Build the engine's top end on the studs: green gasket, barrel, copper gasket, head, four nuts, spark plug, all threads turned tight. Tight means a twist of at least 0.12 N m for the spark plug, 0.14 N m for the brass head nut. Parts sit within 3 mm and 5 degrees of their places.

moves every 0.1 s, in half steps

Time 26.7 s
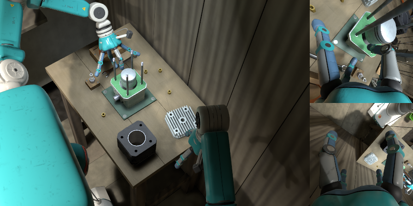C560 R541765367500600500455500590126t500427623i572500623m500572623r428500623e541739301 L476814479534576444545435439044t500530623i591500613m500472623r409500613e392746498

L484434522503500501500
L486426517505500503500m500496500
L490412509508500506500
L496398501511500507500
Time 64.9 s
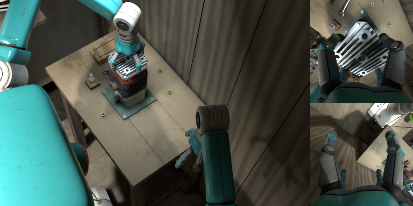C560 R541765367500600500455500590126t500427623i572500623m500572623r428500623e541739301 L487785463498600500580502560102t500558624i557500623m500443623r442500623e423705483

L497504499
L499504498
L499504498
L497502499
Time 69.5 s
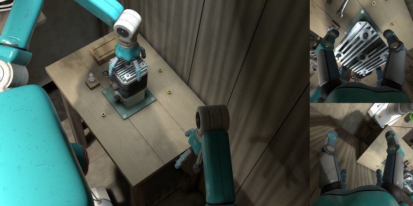C560 R541765367500600500455500590126t500427623i572500623m500572623r428500623e541739301 L486791463497600501581502559123t500568623i568500623m500432623r432500623e425708484

L499490498499500498500t500489500i491500500m500508500r508500500
L499476498499498498500t500488500i487500500m500512500r511500500
L499460498i488500500m500512500r511500500
L499444498498500501500t500501500i488500500m500511500r510500499
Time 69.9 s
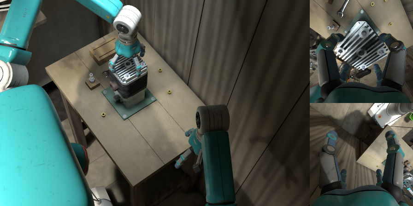C560 R541765367500600500455500590126t500427623i572500623m500572623r428500623e541739301 L487785463498600500580502560101t500557623i556500623m500443623r442500624e423707483

L497428499500504500500i496500500m500503500r503500500
L497416499500508500500t500496501i489500501m500510501r509500501
L494408494500518500500t500499500i497500500m500503500r503500500
L485404486500534500500t500491500i489500500m500511500r511500500e475472487
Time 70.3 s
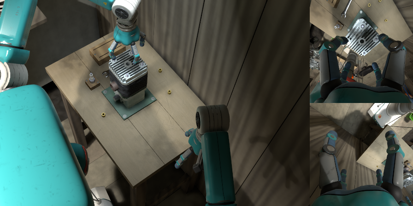C560 R541765367500600500455500590126t500427623i572500623m500572623r428500623e541739301 L486767462498600500586502551093t500557624i548500623m500451624r449500624e419702482

L470420472502556499500t500489499i489500499m500511499r510500499
L454454456502582499500t500488500i488500500m500511500r511500500
L445480446503598501500t500490500i488500500m500512500r512500500
L440494444503604501500t500492500i488500500m500512500r512500500e472500505
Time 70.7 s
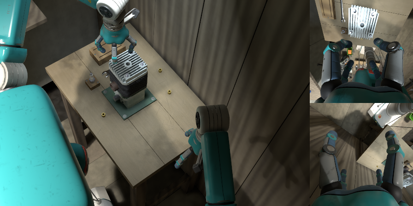C560 R541765367500600500455500590126t500427623i572500623m500572623r428500623e541739301 L476759453499600503600501491067t500544624i535500623m500464623r462500624e412700482

L441504441503604503500t500491500i488500500m500512500r512500500
L441516441503604503500t500488500i488500500m500513500r513500500
L449540451501594504500t500487500i493500500m500511500r513500500
L461568464501578504500t500487500i495500500m500506500r506500500e509516510
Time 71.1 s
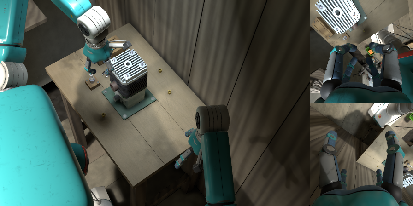C560 R541765367500600500455500590126t500427623i572500623m500572623r428500623e541739301 L465765441500600505568504427040t500530624i523500623m500477624r476500624e409701483

L476590476501554504500t500488500i496500500m500504500r506500500e524518509
L490600488501530502500t500495498i491500497m500508497r508500497e535524510
L497602497500518500500t500496500i498500500m500502500r503500500
L500602500500514500500t500496498i496500498m500505498r505500498
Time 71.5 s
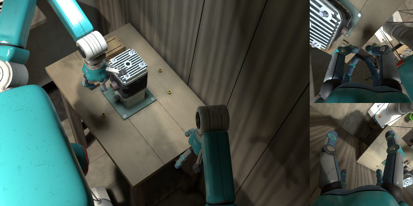C560 R541765367500600500455500590126t500427623i572500623m500572623r428500623e541739301 L463787439499600506548505413026t500522623i518500622m500482622r482500623e416706485

L500602500500512500500t500492497i492500496m500509496r509500496
L500602500500512500500t500499500i502500501m500498501r498500501
L497602499500512500500r496500502e554550506
L497602499500512500500e555554501
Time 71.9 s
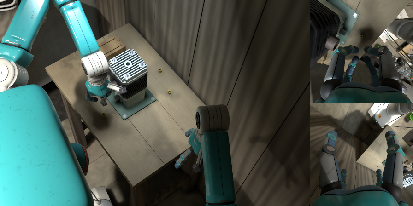C560 R541765367500600500455500590126t500427623i572500623m500572623r428500623e541739301 L463810439499600506540506409023t500519623i518500622m500482623r482500623e428717487

L500600500502514499500m500497501
L500596500502514499500
L500580500500510500500r499500500
L498560501500506500500
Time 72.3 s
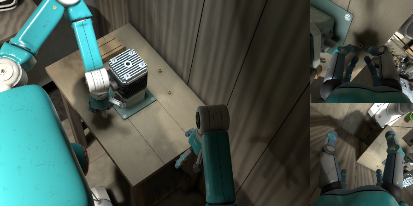C560 R541765367500600500455500590126t500427623i572500623m500572623r428500623e541739301 L463830439499600506532506405026t500520623i519500623m500481623r481500623e438731487

L498534501499504498500
L499512498
hold
hold
L498496501
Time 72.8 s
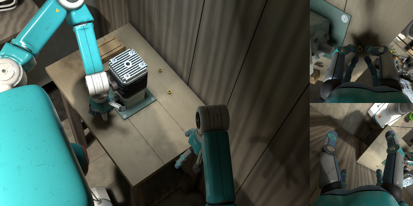C560 R541765367500600500455500590126t500427623i572500623m500572623r428500623e541739301 L463833439500600506531506405026t500520623i520500623m500481623r480500623e439735488

L497498503501508497500
L497504503504520492500e502498499
L497510503505526488500t500498500i497500499m500504499r504500499
L497516505505530488500t500494498i492500497m500509497r509500497
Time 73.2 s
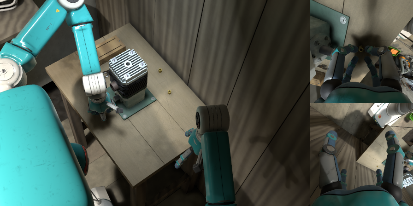C560 R541765367500600500455500590126t500427623i572500623m500572623r428500623e541739301 L463834440506600508519507402025t500520623i519500623m500481623r481500623e439735488

L497524505503524491500t500495500i495500500m500505500r505500500
L499528503503512495500t500496501m500504501r504500501
L499522498t500497501i498500501m500502501r502500501
L499510498t500496500i496500500m500503500r503500500
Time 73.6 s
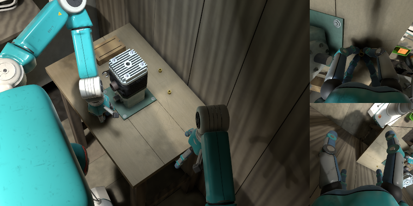C560 R541765367500600500455500590126t500427623i572500623m500572623r428500623e541739301 L463840440511599509508508401014t500514623i514500623m500487623r486500623e440740488

Lt500496498i495500498m500505497r505500497
Lt500493496i490500495m500511494r511500494
Lt500490494i485500491m500517491r516500491
Lm500515492
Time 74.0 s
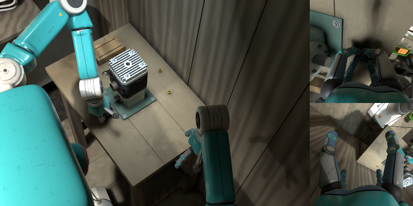C560 R541765367500600500455500590126t500427623i572500623m500572623r428500623e541739301 L463841440511599509509508401009t500512622i512500622m500489622r489500622e440741488

hold
L498486501
L498466501
L500442500497492499500e483454499
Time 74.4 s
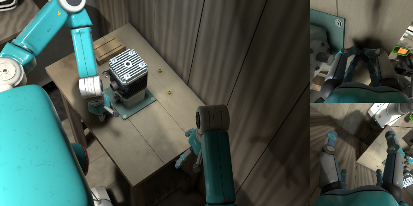C560 R541765367500600500455500590126t500427623i572500623m500572623r428500623e541739301 L463838441511599509509508401009t500511622i512500622m500489622r489500622e439738489

L502418499497480497500
L504402499495470497500
L503392501496464499500e453422496
L504398501496464499500e464396478
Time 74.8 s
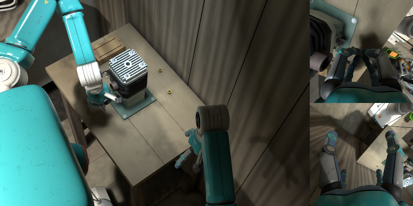C560 R541765367500600500455500590126t500427623i572500623m500572623r428500623e541739301 L464818441511599508529505404009t500511622i512500622m500489622r489500622e430723489

L504414501496470499500e475390460
L503426501496474499500e470414465
L503422501497474499500e456442480
L503408503496470499500e442458489
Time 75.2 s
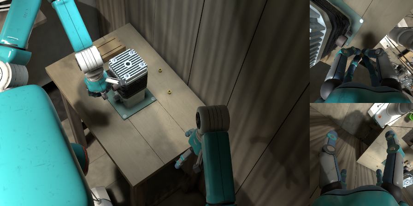C560 R541765367500600500455500590126t500427623i572500623m500572623r428500623e541739301 L465800441510599507549501413009t500511622i512500622m500489622r489500622e422704482

L505394503496464499500e434464492
L506388500494456500500e440468490
L509402503491442499500e456472487
L517430507489418499500
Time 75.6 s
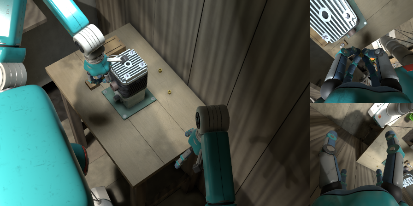C560 R541765367500600500455500590126t500427623i572500623m500572623r428500623e541739301 L467778442509599505575497434009t500511622i512500622m500489622r489500622e409697480

L524458509489398499500
L529476512487390500500e513482481
L529488512487388500500
L529494512490388501500
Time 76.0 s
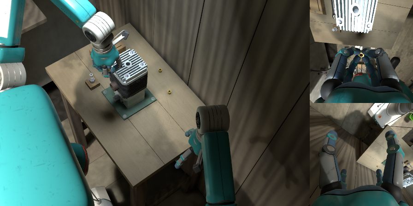C560 R541765367500600500455500590126t500427623i572500623m500572623r428500623e541739301 L473772444506600502599494508009t500511622i512500622m500489622r489500622e411693477

L529496512490388503500e525496492
L529496512490388503500e525506500
L529498512491386505500
L527500512491386505500e526504496
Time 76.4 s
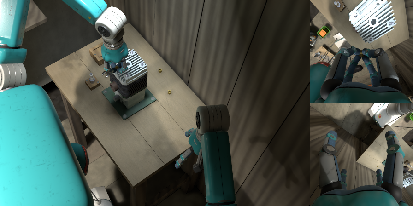C560 R541765367500600500455500590126t500427623i572500623m500572623r428500623e541739301 L479772447502600499560500580009t500511622i512500622m500489622r489500622e416693475

L525504511494386506500e524504497
L522510510494388508500r513500493e525510500
L519516507494390508500e524506497
L514520506496396508500
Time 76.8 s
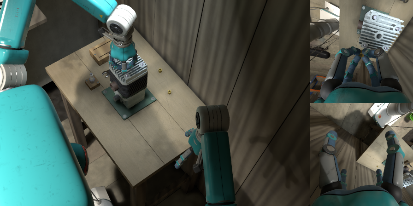C560 R541765367500600500455500590126t500427623i572500623m500572623r428500623e541739301 L484775449499600495480505598009t500511622i512500622m500489622r489500622e422694475

L512516505498412507500
L507512502497434505500
L505508503499456503500
L501502502499478503500
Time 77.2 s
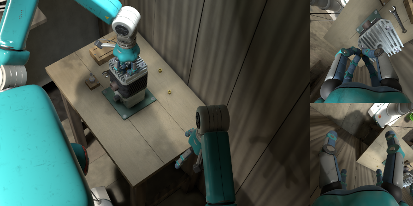C560 R541765367500600500455500590126t500427623i572500623m500572623r428500623e541739301 L486779450498600493434504575009t500511622i511500622m500489622r489500622e425693473

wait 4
L497498499
hold
L497498499
hold
hold
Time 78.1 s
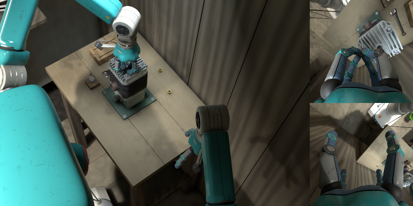C560 R541765367500600500455500590126t500427623i572500623m500572623r428500623e541739301 L486779450497600492432504573009t500511622i511500622m500489622r489500622e425693473

hold
L498502501500494500500
L498506501502488499500
L497508499502486499500
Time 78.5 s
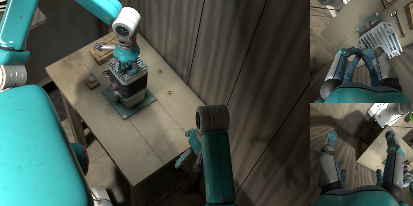C560 R541765367500600500455500590126t500427623i572500623m500572623r428500623e541739301 L486780450498600493428504569009t500511622i511500622m500489622r489500622e425693472

L497506499500486500500
L498508501499486498500
L498508501499486498500
L497508499500490500500
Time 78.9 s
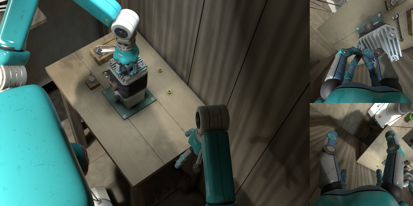C560 R541765367500600500455500590126t500427623i572500623m500572623r428500623e541739301 L486782450500600492421504561009t500511622i511500622m500489622r489500622e426693472

L497508499
L497508499502498499500
L497508499
L497508499500500500500
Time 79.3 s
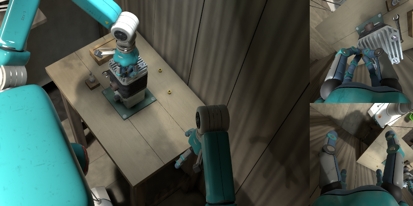C560 R541765367500600500455500590126t500427623i572500623m500572623r428500623e541739301 L486784450500600493420504560009t500511622i511500622m500489622r489500622e427693472

L498508501
L497508499
L497496499
hold
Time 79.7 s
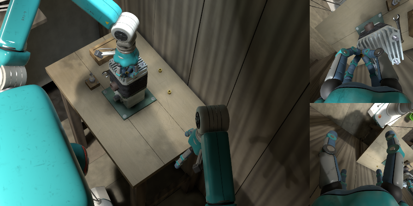C560 R541765367500600500455500590126t500427623i572500623m500572623r428500623e541739301 L486785450500600493420504560009t500511622i511500622m500489622r489500622e427694472

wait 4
Lt500495497i492501496m500509495r509501496
Lt500499499i499500499m500502499r502500499
Lt500501500i501500500m500499500r499500500
Lt500502500i502500500m500498500r498500500
Lt500502500i502500500m500498500r497500500
Lt500502500
Lt500501500m500499500
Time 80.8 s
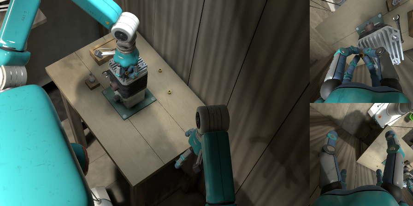C560 R541765367500600500455500590126t500427623i572500623m500572623r428500623e541739301 L486785450499600493420504560015t500515622i514500622m500486623r485500623e427694472

hold
L497498499502500499500m500498500r499500500
L497498499506500498500t500501500i501500500m500498500r499500500
L497496499508500499500t500497501i498500502m500503501r504500501
L499496498510500499500
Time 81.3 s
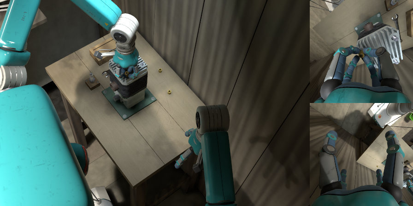C560 R541765367500600500455500590126t500427623i572500623m500572623r428500623e541739301 L486785450500600496420502560016t500515623i515500622m500485623r485500623e427692471

L499498498508518499500t500496501i497500501
L497498499504564499500t500498499i496500498m500504498r504500498
L497498499502604499500t500495497i491500495m500509495r509500495
L497498499502618499500t500493496i491500495m500510494r510500494e494542542
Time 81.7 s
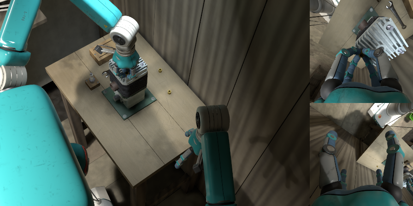C560 R541765367500600500455500590126t500427623i572500623m500572623r428500623e541739301 L486785450500600500453500588011t500512623i511500623m500488623r488500623e428694472

L497498499500620500500i493500496
L498496501500620500500t500493496i492500495m500511494r511500494
L497496499502620499500t500491495i490500494m500513493r513500492
L499496498502620499500t500490494i487500493m500516491r516500491e498520513
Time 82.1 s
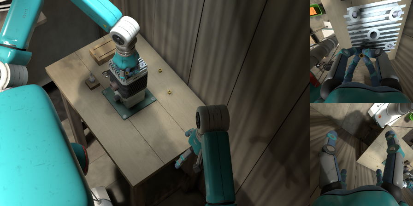C560 R541765367500600500455500590126t500427623i572500623m500572623r428500623e541739301 L486785450500600500539500592010t500512623i510500622m500488623r488500623e427702479

L499496498500620500500t500491495i489500494m500514492r514500492
L497496499500620500500t500492495i491500495m500512493r512500493
L497496499499620498500i490500494m500513493r513500493e498518513
L497496497499620498500i491500495m500512494
